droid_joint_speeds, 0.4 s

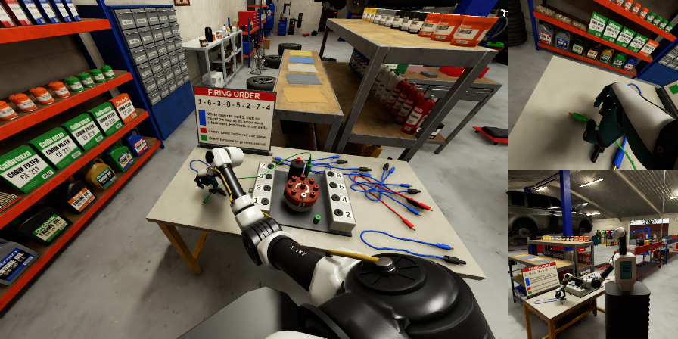R joints 39 -1 72 29 -83 -24, 605 -118 51, -13 21 -97, 84 54 0, 16, tips 17 26 106, 17 69 108, 6 44 74, -10 40 66, -22 39 60. Torso joints 365. Base. Head -30 42. Camera 78 -45 651, 62 -37 -69, -50 -87 1

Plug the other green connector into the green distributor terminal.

[-0.20, -0.14, 0.03, -0.28, 0.23, -0.06, 0.84, 0.000, 0.000, 0.000, 0.000, 0.000, 0.000, 0.000, 0.000, 0.000, 0.000, 0.000, 0.000, 0.000, 0.000, 0.000, 0.000, 0.000, 0.000, 0.000, 0.00, 0.00]
